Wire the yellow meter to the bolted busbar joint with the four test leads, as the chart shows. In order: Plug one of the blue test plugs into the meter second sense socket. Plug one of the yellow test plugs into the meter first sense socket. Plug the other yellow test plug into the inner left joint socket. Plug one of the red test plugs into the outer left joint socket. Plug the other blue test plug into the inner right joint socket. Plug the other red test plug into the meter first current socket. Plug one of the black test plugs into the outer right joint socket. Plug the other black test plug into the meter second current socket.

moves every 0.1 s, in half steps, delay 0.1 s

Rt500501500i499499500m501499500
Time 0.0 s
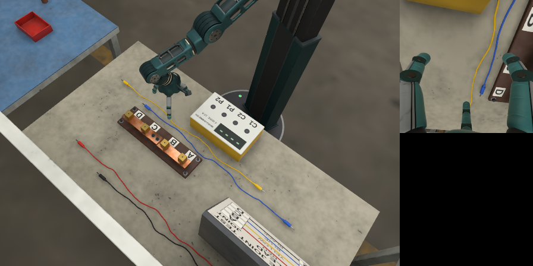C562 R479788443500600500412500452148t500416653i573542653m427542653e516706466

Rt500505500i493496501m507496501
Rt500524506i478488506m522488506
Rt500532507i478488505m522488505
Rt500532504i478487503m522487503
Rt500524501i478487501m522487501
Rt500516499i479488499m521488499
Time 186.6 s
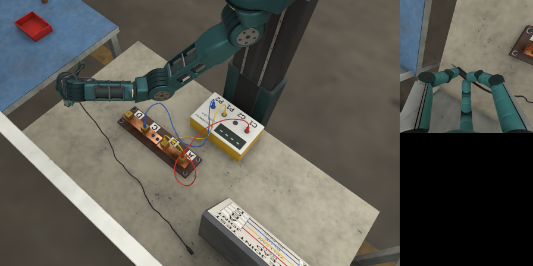C562 R387759428484596521562527427014t500475652i508505649m490506650e471714414

R482486554487502491500
R487488543489502493500
R492492525494500497500
hold
hold
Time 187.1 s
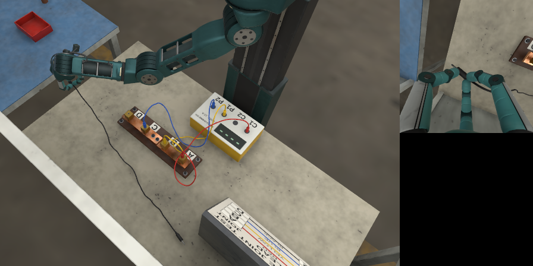C562 R383756439490599512563516424014t500475652i508505649m490506650e466708420

hold
hold
hold
hold
R512490495496498494500
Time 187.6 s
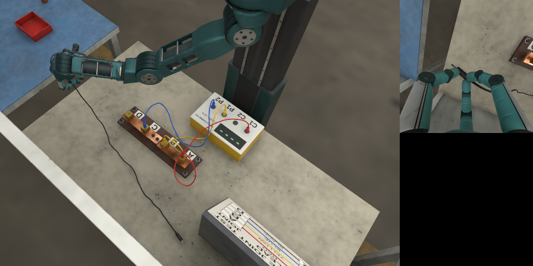C562 R383756439490599513563516424014t500475652i508505649m490506650e466708420

R525482490491496489500
R541492483487494483500
R554510478484490477500
R566524477482486473500
R574528476480484474500
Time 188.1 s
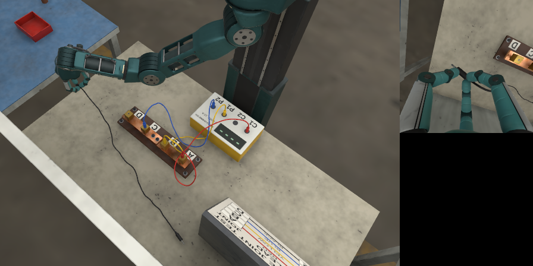C562 R395757434505600501570497428014t500475652i508505649m490506650e469712421

R582526477476484474500
R587518481476484474500
R585510483478484472500
R581504481478484472500
R573504480477486470500
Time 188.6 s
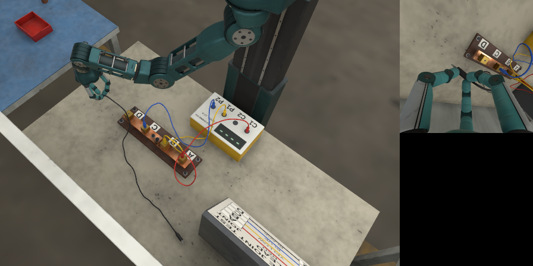C562 R417761428529594484575467443014t500475652i508505649m490506650e477720425

R566506479480486472500
R560508479480484472500
R553508482480484476500
R545512484482488477500
R537518487486490481500
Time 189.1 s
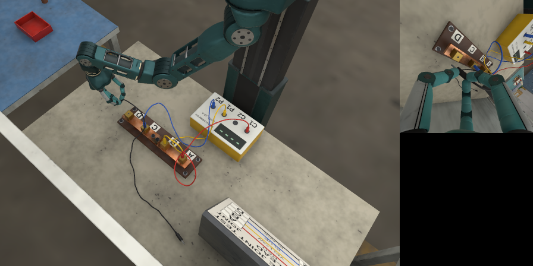C562 R433763423552581474571442460014t500475652i508505649m490506650e479722426

R527524492489492485500
R520528494491494491500
R510520497496496494500
R504508498
hold
